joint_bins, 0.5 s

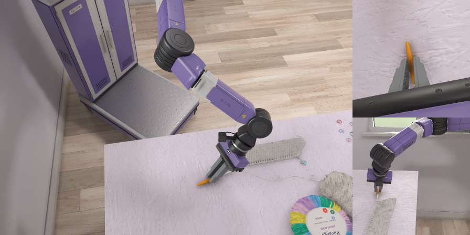R joints 58 88 -113 66 66 -87 -40, 815 -449 22, -19 -56 -81, -83 53 -18, 12. Torso joints 308. Camera 904 -793 881, -33 46 -83, 81 58 0

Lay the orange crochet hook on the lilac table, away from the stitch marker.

144 138 124 135 133 134 118 1 127
